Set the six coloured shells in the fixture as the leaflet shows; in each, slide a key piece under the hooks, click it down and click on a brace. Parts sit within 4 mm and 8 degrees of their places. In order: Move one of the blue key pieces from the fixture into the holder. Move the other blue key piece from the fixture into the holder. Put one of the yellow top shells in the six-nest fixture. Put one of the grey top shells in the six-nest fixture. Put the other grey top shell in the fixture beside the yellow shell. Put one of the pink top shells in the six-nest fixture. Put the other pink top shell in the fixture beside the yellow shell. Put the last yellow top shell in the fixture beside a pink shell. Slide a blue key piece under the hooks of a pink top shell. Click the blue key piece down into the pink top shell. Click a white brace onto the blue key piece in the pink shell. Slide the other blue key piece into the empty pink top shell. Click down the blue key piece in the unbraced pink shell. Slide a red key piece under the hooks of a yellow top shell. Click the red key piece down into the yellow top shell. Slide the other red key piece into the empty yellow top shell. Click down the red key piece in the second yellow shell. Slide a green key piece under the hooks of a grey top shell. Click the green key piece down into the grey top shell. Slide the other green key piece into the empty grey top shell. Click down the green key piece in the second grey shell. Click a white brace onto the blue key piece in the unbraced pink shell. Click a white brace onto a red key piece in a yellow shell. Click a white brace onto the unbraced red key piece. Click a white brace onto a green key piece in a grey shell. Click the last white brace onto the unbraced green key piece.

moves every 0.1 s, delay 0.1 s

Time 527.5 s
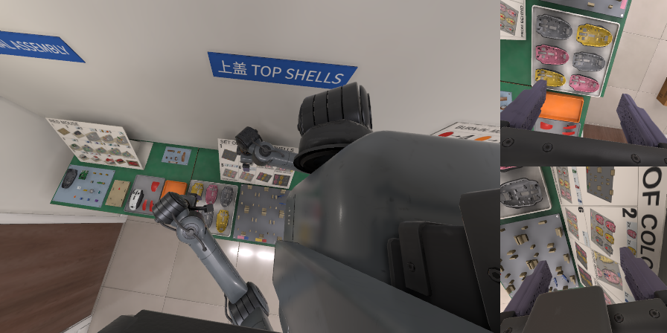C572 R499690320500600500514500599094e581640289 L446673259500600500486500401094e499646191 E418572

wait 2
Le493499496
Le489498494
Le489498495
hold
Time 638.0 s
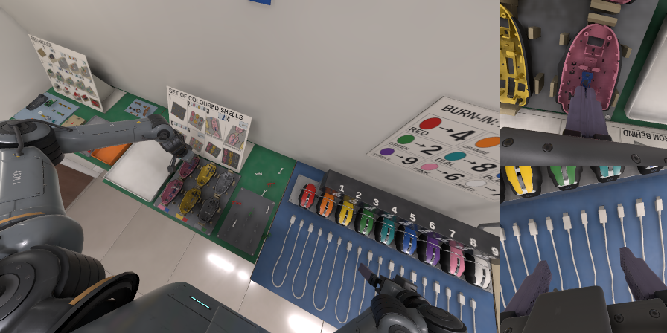C566 R607666224514594531591500458094e529651170 L427692341503600506410500543001e378580298 E525566

L497500493497500502500
L498500495496500502500
L497501495496500502500
L498502497
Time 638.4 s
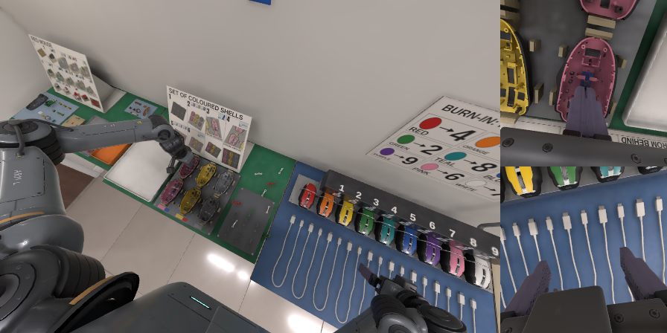C566 R607666224514594531591500458094e529651170 L426693338500600502410500543001e378581299 E525566

L500503498
hold
hold
hold
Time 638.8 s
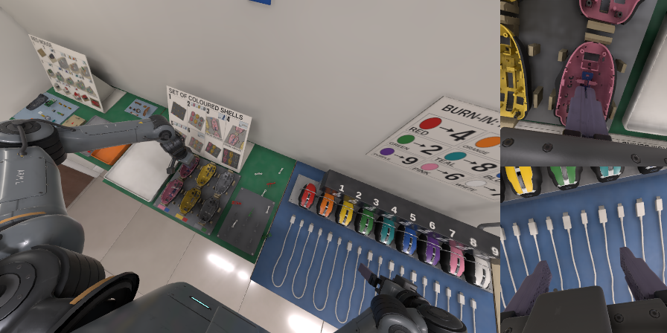C566 R607666224514594531591500458094e529651170 L426693337500600501410500543001e379581299 E525566

L500500501500500500510
L500500500500500500506
hold
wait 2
L499500501
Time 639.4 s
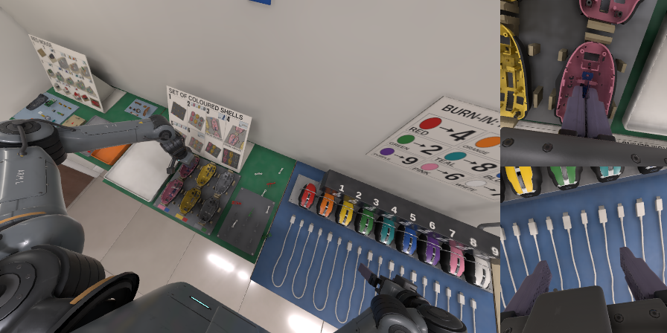C566 R607666224514594531591500458094e529651170 L426693337500600501410500543011e379581299 E525566

hold
hold
hold
L500496500
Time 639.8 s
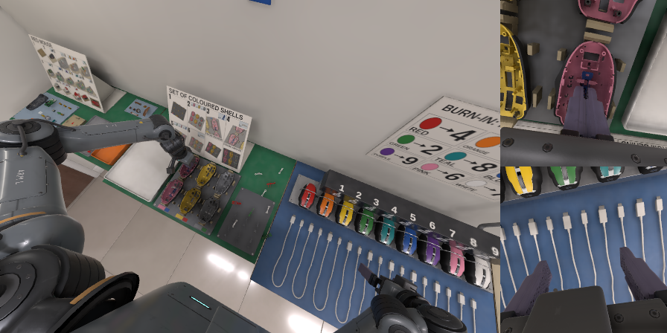C566 R607666224514594531591500458094e529651170 L426693337500600501410500543004e379581299 E525566

L500493499
L500494497
L500498494
L499501492
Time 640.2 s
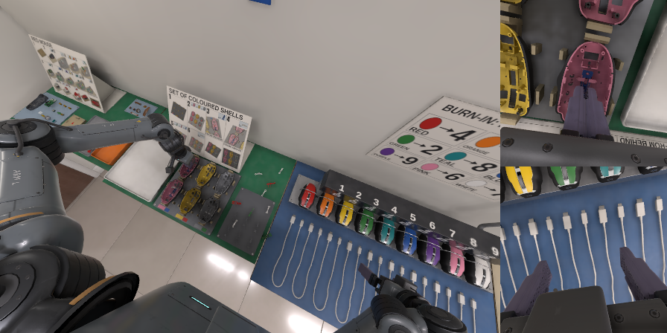C566 R607666224514594531591500458094e529651170 L426691336500600501410500543004e378580298 E525566

L499502493
L500504496
L500506499
L500508500
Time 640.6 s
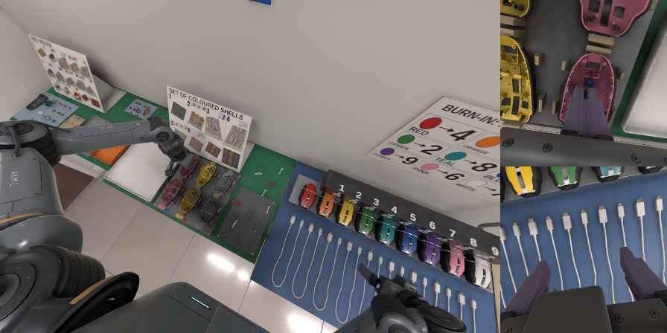C566 R607666224514594531591500458094e529651170 L426692334500600501410500543004e377581298 E525566

L500512499
L500512498
L500510498499500500500
L500504498
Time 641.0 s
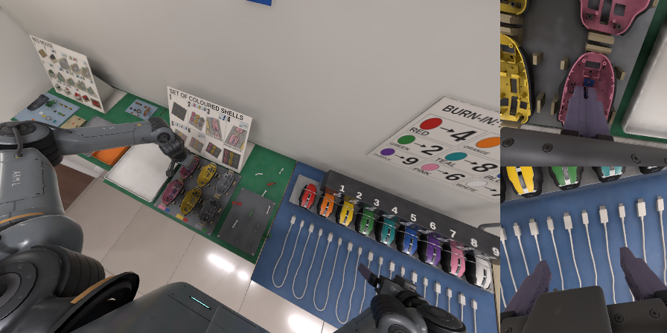C566 R607666224514594531591500458094e529651170 L426693334500600501410499543004e377581298 E525566

L500496498
L500490498
L500487500
L500491501
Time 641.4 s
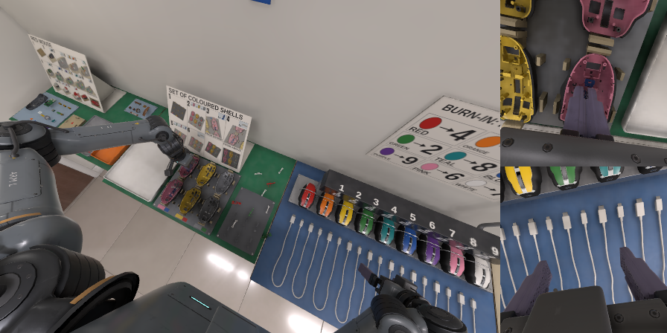C566 R607666224514594531591500458094e529651170 L426691334500600500410500543004e376580297 E525566

hold
hold
hold
L513498491500508500520
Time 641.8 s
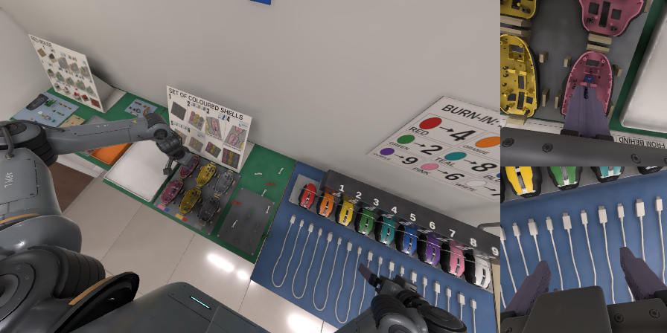C566 R607666224514594531591500458094e529651170 L426688334500600500410500543004e376579297 E525566

L529495481500517500500e508497508
L541494473500523500500
L547493469500526500500
L549495466500528500500
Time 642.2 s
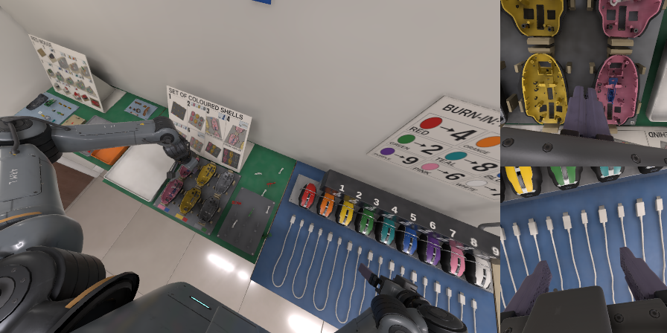C566 R607666224514594531591500458094e529651170 L439686325500600500425500566009e382579302 E525566

L550497466500529500500
L550499466499529500500e541505523
L550501467499528500500
L549503467500528500500
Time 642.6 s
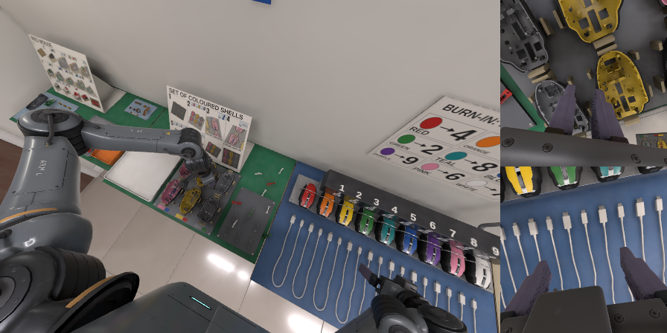C566 R607666224514594531591500458094e529651170 L461685310500600500460500592024e399582311 E525566

L549505466500528500500
L545506469500526500500
L540506474500522500500e548508508
L529505480500517500500
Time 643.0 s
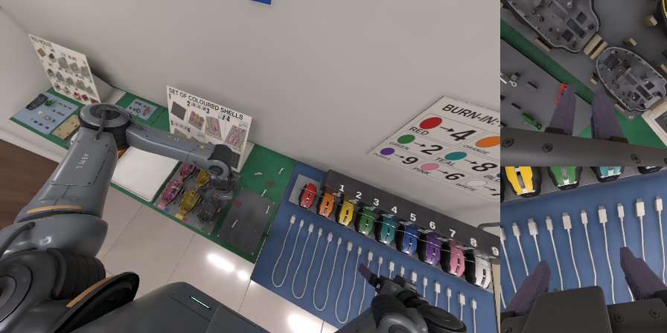C566 R607666224514594531591500458094e529651170 L480687297500600500496500600024e416587316 E525566

L519503487500511500500
L508502493500505500500
L502501498
hold
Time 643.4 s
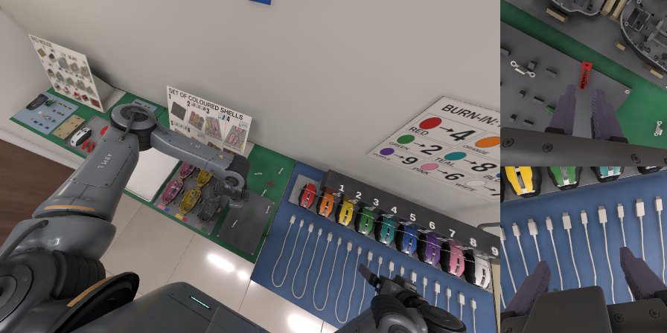C566 R607666224514594531591500458094e529651170 L489689290500600501515500599024e428589317 E525566

hold
L497508500499502500490
L494516500499503500500
L495515500500502500500
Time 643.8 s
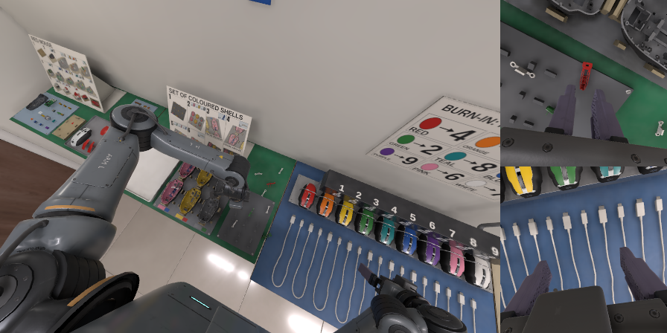C566 R607666224514594531591500458094e529651170 L488691290500600500517500599024e427591316 E525566

L498511501
L500506500
hold
hold
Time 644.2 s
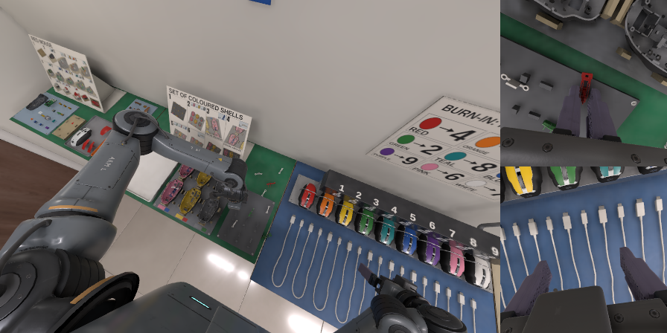C566 R607666224514594531591500458094e529651170 L487695290500600500518500598014e427593315 E525566

hold
hold
L500500500500500500486
hold
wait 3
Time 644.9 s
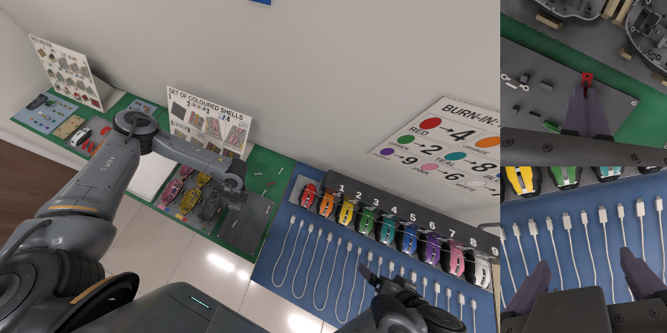C566 R607666224514594531591500458094e529651170 L487695290500600500518500598002e427592315 E525566

hold
L500496500
L500489500
L500482501
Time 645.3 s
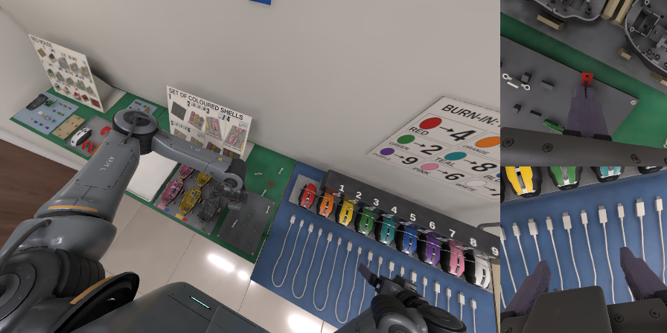C566 R607666224514594531591500458094e529651170 L487694290500600500518500598001e426592316 E525566

L500477501
L494479507500493500500
L482485520500481500500e475486500
L469490533500470500500e461487496
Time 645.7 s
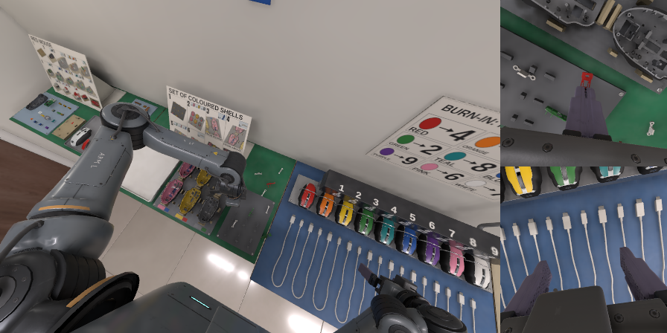C566 R607666224514594531591500458094e529651170 L484684295500600500504500600001e420586317 E525566

L461493543500462500500e452490491
L457496546500457500500e452492487
L456499548500455500500e456493485
L458503546500458500500e466495486
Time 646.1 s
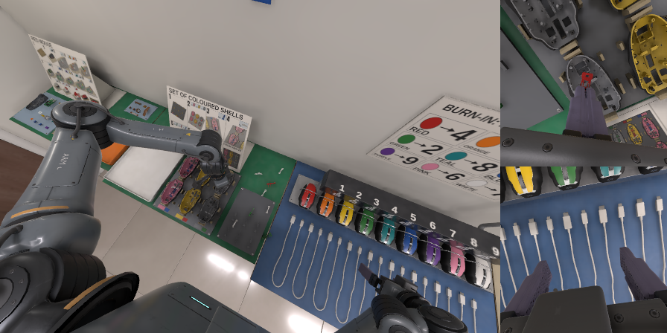C566 R607666224514594531591500458094e529651170 L468682312500600500451500587001e404582313 E525566

L461507542500462500500
L470507533500469500500
L478506523500478500500
L488509514500487500500
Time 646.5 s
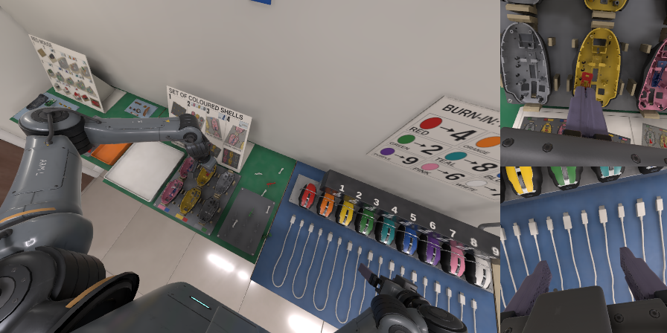C566 R607666224514594531591501458094e529651170 L453685329500600499414500550001e392581308 E525566

L495514506
L500514500
hold
L500501500501500500500
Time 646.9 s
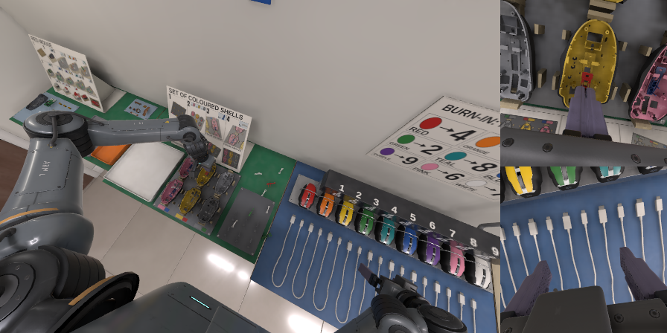C566 R607666224514594531591500458094e529651170 L450690331500600499410500543001e391584307 E525566

hold
hold
L500504499502500499500
L499507498505500498500
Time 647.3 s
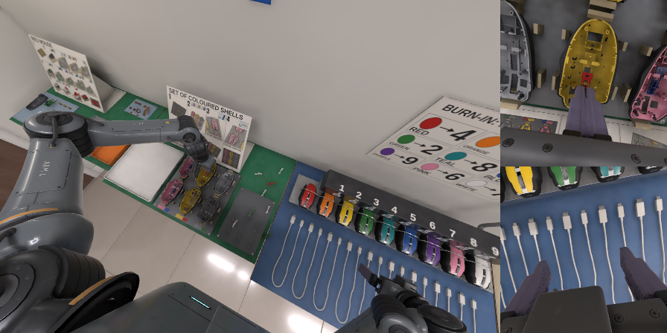C566 R607666224514594531591500458094e529651170 L451690331500600501410500543001e391584307 E525566

L498506497505500498500
L498504498
L498502497501500499500
L498501496
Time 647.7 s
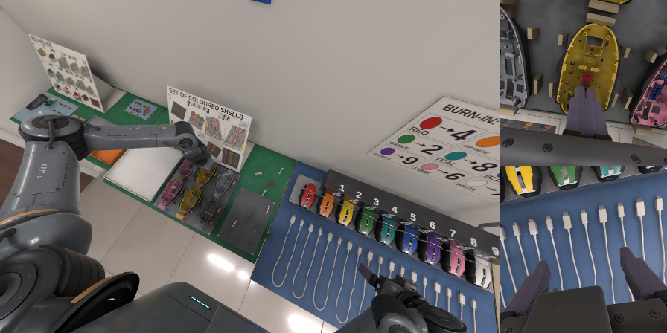C566 R607666224514594531591500458094e529651170 L450692330503600506410500543001e389584305 E525566

L497501494498500501500
L497501493496500502500
L498500495496500502500
L498500495496500502500
